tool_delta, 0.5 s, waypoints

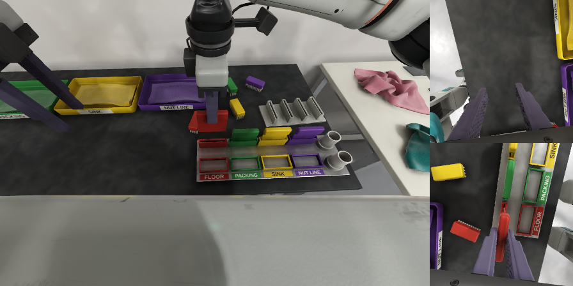R -7 295 254, 0 100 0, 4 0 -100, 15. L -311 244 210, 0 100 0, -1 0 100, 50. Base. Head 0 60. Camera 465, 0 87 50, 100 0 0

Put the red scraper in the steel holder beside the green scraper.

R500500538500500500485 L500500500 B500500500
